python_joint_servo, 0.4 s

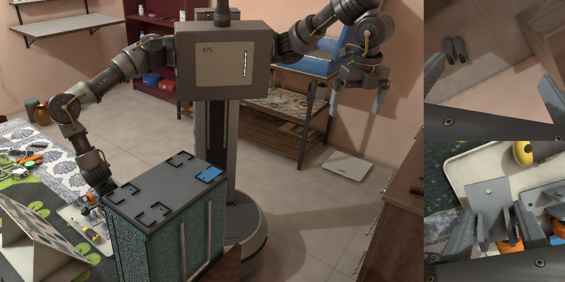R joints 61 55 -122 90 -33 -17 -7, 358 -453 550, 1 -1 -100, -79 -61 0, 45. L joints 138 22 -135 83 -74 46 140, 564 289 1129, 0 0 -100, 0 100 0, 110. Torso joints 673. Base. Camera 1321 -181 1518, -85 10 -52, 11 99 1
right.servo_j([1.061, 0.963, -2.129, 1.569, -0.579, -0.295, -0.114])
right.gripper.move(0.045)
left.servo_j([2.414, 0.380, -2.354, 1.450, -1.298, 0.807, 2.438])
left.gripper.move(0.110)
torso.move(0.673)
base.move(0.000, 0.000, 0.000)

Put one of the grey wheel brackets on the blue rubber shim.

right.servo_j([1.301, 1.137, -2.121, 1.871, -0.822, -0.325, -0.018])
right.gripper.move(0.035)
left.servo_j([2.414, 0.381, -2.354, 1.450, -1.297, 0.806, 2.438])
